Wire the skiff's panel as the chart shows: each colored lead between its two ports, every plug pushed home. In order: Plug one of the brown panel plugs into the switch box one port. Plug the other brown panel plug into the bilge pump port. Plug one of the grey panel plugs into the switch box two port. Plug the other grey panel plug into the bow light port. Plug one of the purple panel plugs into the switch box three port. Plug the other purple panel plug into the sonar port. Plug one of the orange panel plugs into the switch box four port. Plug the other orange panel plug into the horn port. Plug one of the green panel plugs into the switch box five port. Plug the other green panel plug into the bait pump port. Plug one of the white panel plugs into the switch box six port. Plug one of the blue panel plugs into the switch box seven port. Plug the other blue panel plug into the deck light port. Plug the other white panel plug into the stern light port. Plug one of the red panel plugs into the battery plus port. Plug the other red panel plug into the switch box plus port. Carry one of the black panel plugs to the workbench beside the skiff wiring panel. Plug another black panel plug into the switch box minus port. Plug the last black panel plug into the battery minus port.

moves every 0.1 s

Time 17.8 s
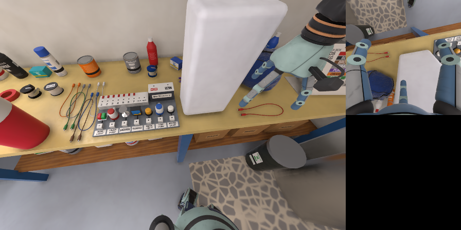C557 R567562310500600501417500556142t500418647i571541647m429541647e552505225 E534557

hold
R500496500
R500488500e500489500
R501481501e499478499
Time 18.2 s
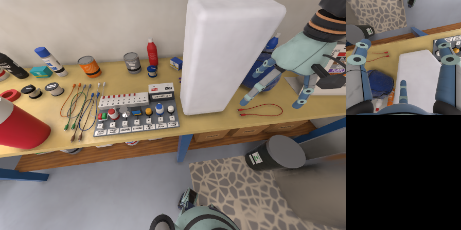C557 R567560311500600501417500556142t500418647i571541647m429541647e552507225 E534557

R502478502501500500500e499472499
R502486502500500500500e499477499
R499493500499500500500e499486500
R498500498
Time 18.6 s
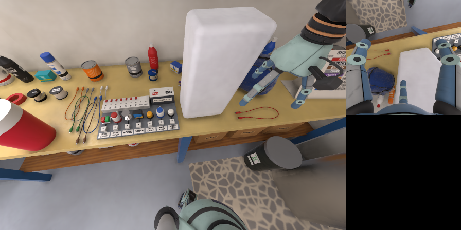C557 R568562311500600501417500556142t500418647i571541647m429541647e551505225 E534557

hold
hold
hold
hold
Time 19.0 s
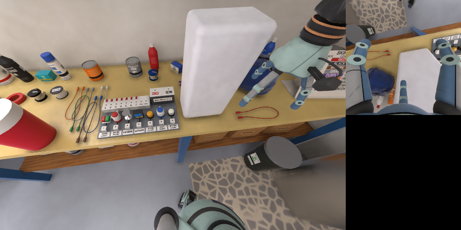C557 R568562311500600501417500556142t500418647i571541647m429541647e552504226 E534557

hold
hold
hold
hold
hold
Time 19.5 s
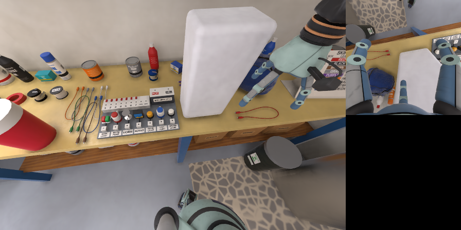C557 R568562311500600501417500556142t500418647i571541647m429541647e552504225 E534557

hold
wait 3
E493498
E473492
E442484
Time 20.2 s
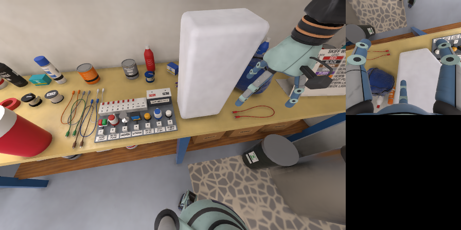C556 R563563315500600501414500551142t500418647i571541647m429541647e552505228 E530556

E409474
E380467
E361461
E352459
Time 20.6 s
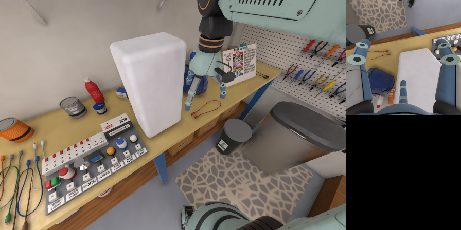C548 R515565333500600501400500503142t500418647i571541647m429541647e548507253 E501548

E355459
E370464
E396471
E431480
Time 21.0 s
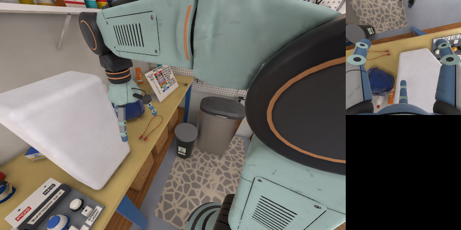C539 R459568325500600500413500450142t500418647i571541647m429541647e529510273 E470539

hold
hold
hold
hold
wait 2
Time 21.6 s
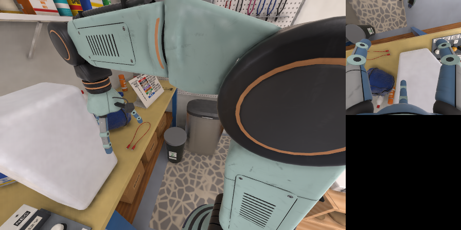C538 R451569321499600500418500443142t500418647i571541647m429541647e525511275 E465538

hold
E508505
E532519
E564537
E590551
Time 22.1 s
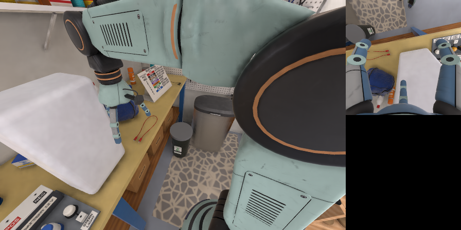C542 R462568326500600500412500453142t500418647i571541647m429541647e530510272 E471542

E599556
E586549
E556531
hold
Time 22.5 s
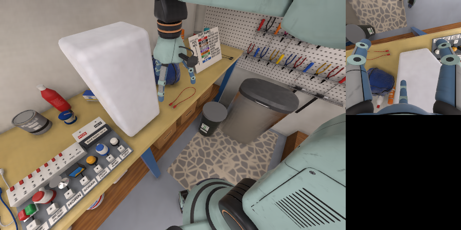C554 R500563336500600501401500488142t500418647i571541647m429541647e544505261 E493554

hold
hold
hold
hold
hold
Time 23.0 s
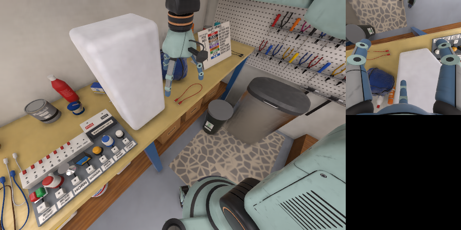C555 R504563336500600501400500492142t500418647i571541647m429541647e545505259 E495555

R503500494t500505500i495497500m505497500
R506500488t500512500i490494500m510494500
R508499484i490494500m510494500
R509499481t500510499i491495499m509495499
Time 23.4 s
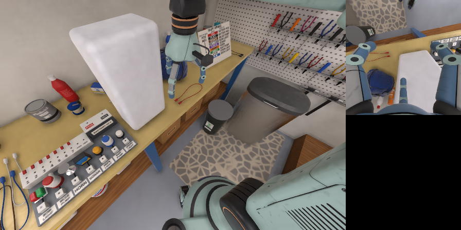C555 R506563331500600501400500492124t500429647i561535647m439535647e547504255 E495555

R509500483t500506500i491495500m509495500
R507500487t500506500i490495500m510495500
R504500493t500505500i490494500m510494500
Rt500506500i490494500m510494500
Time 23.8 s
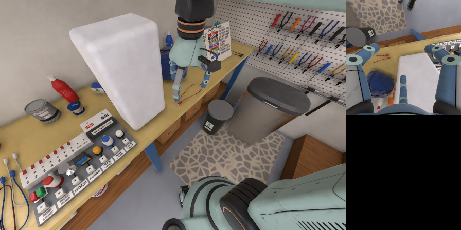C555 R509563326500600501400500492103t500437647i550529647m450529647e550504249 E495555

Rt500507500i490494500m510494500
Rt500508500i490494500m510494500
Rt500509500i490494500m510494500
Rt500509500i490494500m510494500
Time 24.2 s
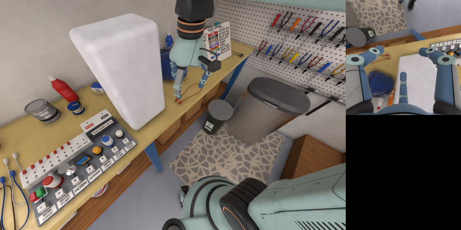C555 R509563326500600501400500492079t500446647i538522647m462522647e550504249 E495555

Rt500509500i489494500m511494500
Rt500509500i489494500m511494500 B500502501
Rt500512500i489494500m511494500 B500504503
Rt500512500i489494500m511494500 B500507505
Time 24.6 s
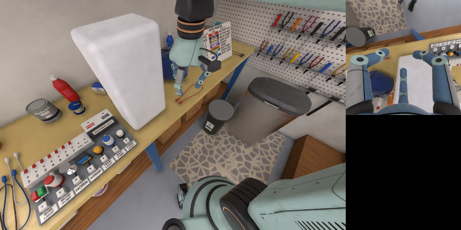C555 R509563326500600501400500492052t500459647i526515647m474515647e551504249 E495555

Rt500512500i495497500m505497500 B500509506
Rt500512500i495497500m505497500 B499511508
Rt500512500i497498500m503498500 B499514509
Rt500502499i495497498m505497498 B499516511
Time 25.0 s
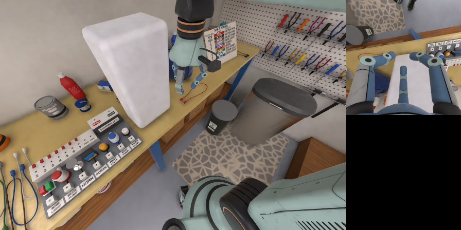C555 R509563326500600501400500492033t500473647i520512647m480512647e551504250 E495555

Rt500510496i484491493m516491493 B500518512
Rt500503499i496498498m504498498 B500520513
Rt500513496i488493494m512493494 B499522515
Rt500498502i508504503m492504503 B499523516
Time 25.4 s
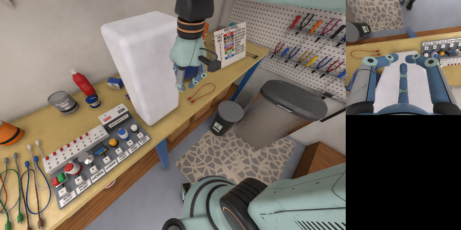C555 R509563326500600501400500492012t500481644i510506642m490506642e552504249 E495555

Rt500501500i500500501m500500501 B499526518
Rt500496503i509505505m491505505 B499528519
B498529520
Ri505503502m495503502 B498530521
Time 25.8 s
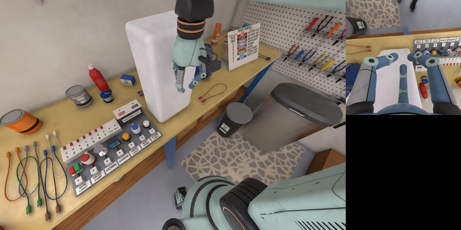C555 R509563326500600501400500492025t500478646i517510647m483510647e552504249 E495555

B498532522
B499534523
B499536524
B498536524
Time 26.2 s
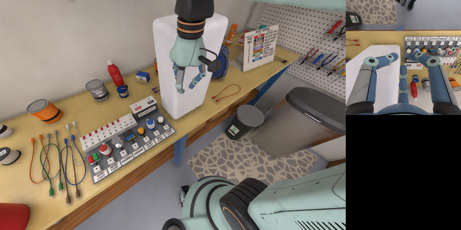C555 R509563326500600501400500492028t500478647i519511647m481511647e553504249 E495555

B498537525
B498538526
B498539527
B498539527
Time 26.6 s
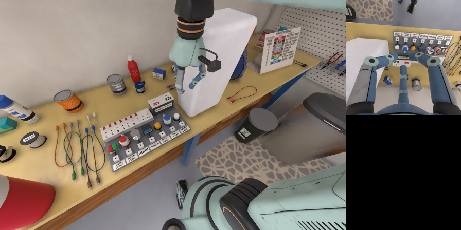C555 R509563326500600501400500492028t500478647i519511647m481511647e553504249 E495555

B498539527
B498540527
B498540527
B498540527
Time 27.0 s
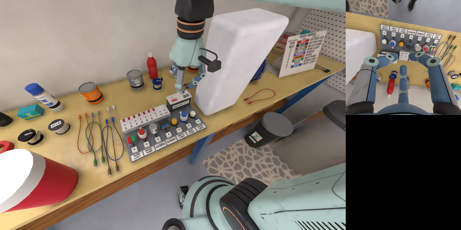C555 R509563326500600501400500492028t500478647i519511647m481511647e553504250 E495555

B498541528
B498540527
B498540527
B498539527
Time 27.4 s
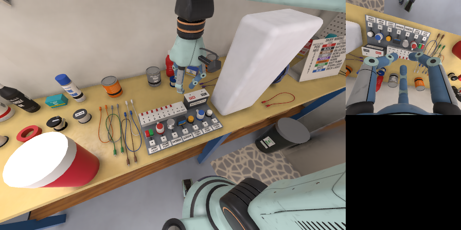C555 R509563326500600501400500492028t500478647i519511647m481511647e553504250 E495555

B498539527
B498538526
B498536525
B498536524
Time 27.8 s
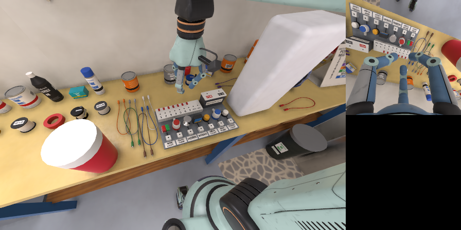C555 R509563326500600501400500492028t500478647i519511647m481511647e552504250 E495555

B498535523
B498533523
B499532522
B499531521
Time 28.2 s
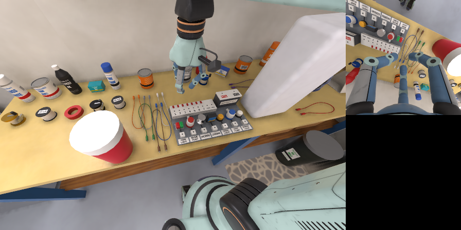C555 R509563326500600501400500492028t500478647i519511647m481511647e552504250 E495555

B499529519
B499527519
B499525518
B499523516
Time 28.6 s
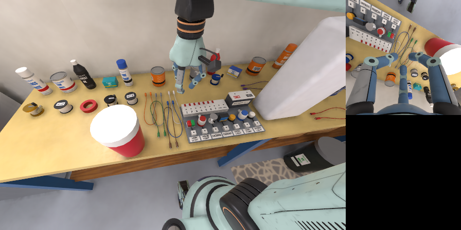C555 R509563326500600501400500492028t500478647i519511647m481511647e552504250 E495555

B499522514
B499520513
B499518512
B499515511
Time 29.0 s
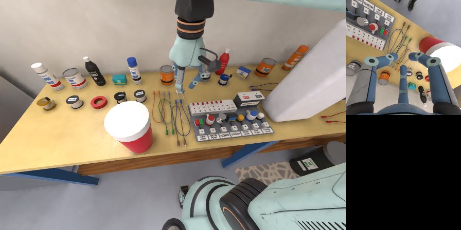C555 R509563326500600501400500492028t500478647i519511647m481511647e552504250 E495555

B500513509
B500511507
B500509506
B500506505
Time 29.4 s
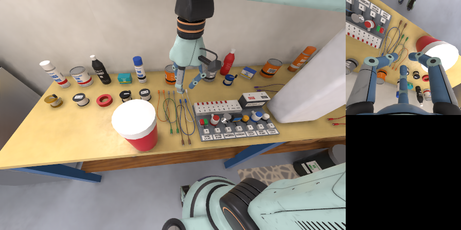C555 R509563326500600501400500492028t500478647i519511647m481511647e551504249 E495555

B500504503
hold
hold
hold
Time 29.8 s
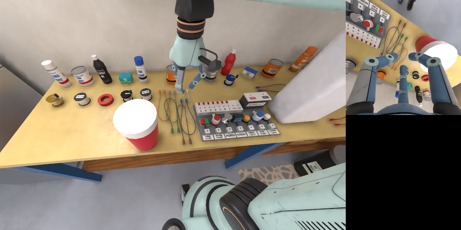C555 R509563326500600501400500492028t500478647i519511647m481511647e550504249 E495555

R500504505499500499500
R500510511498500498500
R499519520497500496500
R499528527495500494500
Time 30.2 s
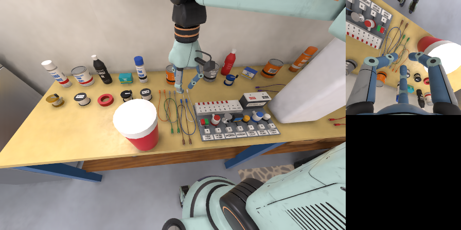C555 R509569332504600497400504492028t500478647i519511647m481511647e547504255 E495555

R499538534494500492500
R498545539493500492500
R498547540493500492500
R499549539493500491500
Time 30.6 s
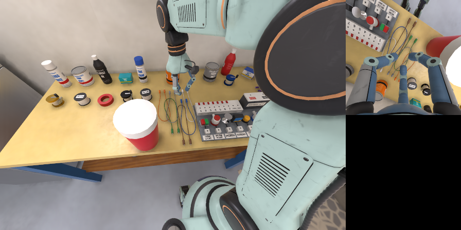C555 R509588348516598485402515491028t500478647i519511647m481511647e537511277 E495555

R499550539494499491500
R499549539494499491500
R499549538493500491500
R499550537493500491500
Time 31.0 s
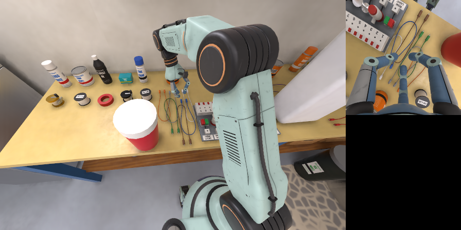C555 R509610365529592474405527488028t500478647i519511647m481511647e526528301 E495555

R499551537494500491500
R498550535494500491500
R498546531494500492500
R499539526495499493500
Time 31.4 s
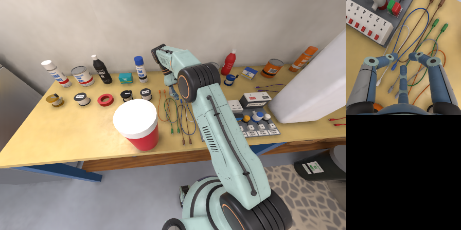C555 R509630379540585465409537485028t500478647i519511647m481511647e518557320 E495555

R500528517497499495500
R500517510499500497500
R500507504
hold
